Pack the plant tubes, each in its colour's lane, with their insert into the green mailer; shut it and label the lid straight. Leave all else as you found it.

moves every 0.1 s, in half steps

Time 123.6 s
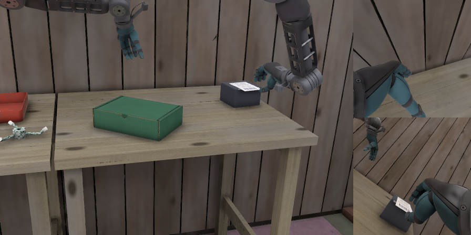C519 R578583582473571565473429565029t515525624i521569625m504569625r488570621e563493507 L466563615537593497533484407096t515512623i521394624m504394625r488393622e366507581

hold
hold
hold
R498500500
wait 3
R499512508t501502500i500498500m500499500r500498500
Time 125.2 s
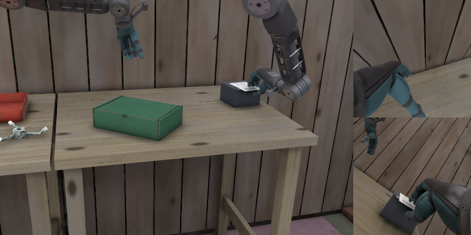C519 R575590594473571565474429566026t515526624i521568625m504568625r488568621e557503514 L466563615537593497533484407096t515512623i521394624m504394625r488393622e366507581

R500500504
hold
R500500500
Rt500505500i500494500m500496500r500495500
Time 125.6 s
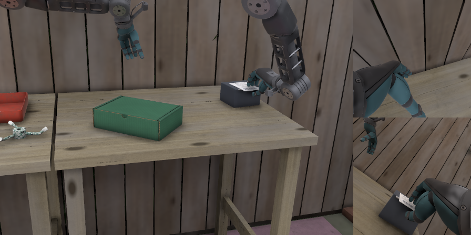C519 R575590594473571565474429566027t515526624i521568626m504568625r488568621e557503514 L466563615537593497533484407096t515512623i521394624m504394625r488393622e366507581

hold
Ri500494500m500496500
Rt500504500i500494500m500496500r500495500
Rt500503500i500494500m500496500
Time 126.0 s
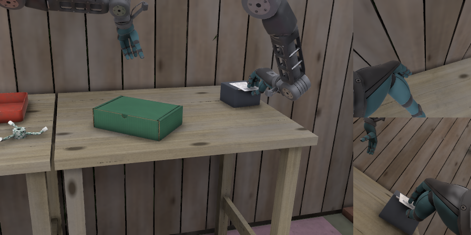C519 R574590594473571565474429566016t515531624i521561626m504563625r488563621e557503514 L466563615537593497533484407096t515512623i521394624m504394625r488393622e366507581

Rt500504500i500494499m500496500r500495500
Rt500504500i500494499m500495500r500495500
Rt500504500i500495500m500495500r500495500
Rt500505500i500499500m500495500r500495500
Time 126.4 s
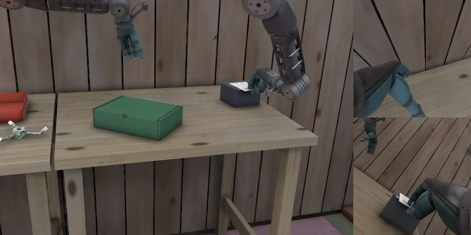C519 R575590594473571566474429566008t515534625i521556626m504558625r488557622e557503514 L466563615537593497533484407096t515512623i521394624m504394625r488393622e366507581

Rt500502500i500498500m500499500r500494500
Rt501509497i499495498m500498499
hold
hold
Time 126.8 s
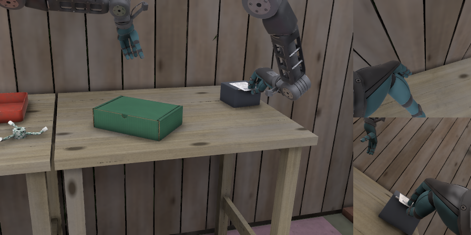C519 R575590594474571566473429565006t515535625i521555626m504557625r487552622e557503514 L466564615537593497533484407096t515512623i521394624m504394625r488393622e366507581

R500498502500500500500
R498492502
R498482504t501508498i500494498m500498499r500498499
R497472508t501507498i500493497r500497499
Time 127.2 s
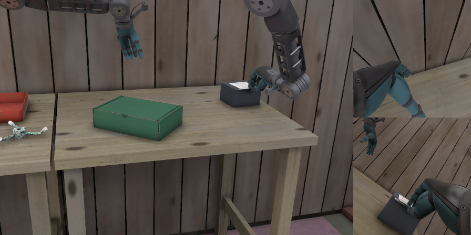C519 R574589594474570566473429565002t515538623i521554626m504556625r487552622e558501512 L466564615537593497533484407096t515512623i521394624m504394625r488393622e366507581

R497462512t501506498
R495456511t501506498i500494498m500499500r501497499
R495450511t501507498m500498499
R495446513t501508498i499494498
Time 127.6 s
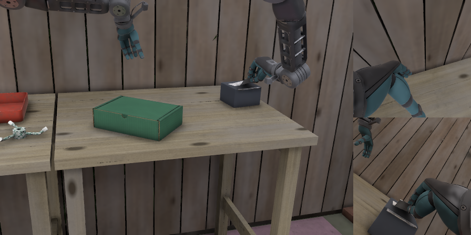C519 R573579597474571566473429565000t515541623i521551625m504555625r488549621e564491510 L466563615537593497533484407096t515512623i521394624m504394625r488393622e366507581

R497442512t501509497i499493497m500497498
R495438508t501510497i499492497m500496499
R486440500t501511496i499491496m500496498
R470444495500500502500t502512495i499490496
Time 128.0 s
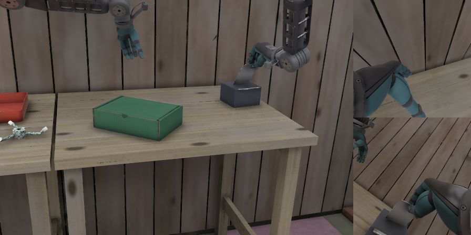C519 R572567598474571566473429566000t515541623i521552625m504554624r488549621e569476511 L466563615537593497533484407096t515512623i521394624m504394625r488393622e366507581

R447454486500502504500t502514495i499489496m501495498
R424464478500506504500t502514494i499489495
R407476468497510506500
R400482461495516506500i499488495
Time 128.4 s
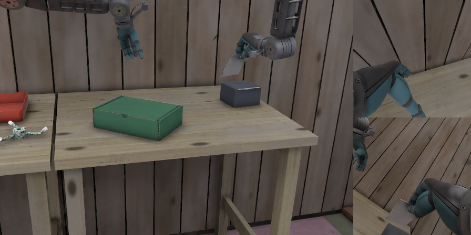C519 R557559594475571566478429567000t515542623i520551625m505554624r488549621e571458522 L466563615537593497533484407096t515512623i521394624m504394625r488393622e366507581

R396486455493520505500
R397490453492524503500
R397494451490528503500
R395498450488532501500
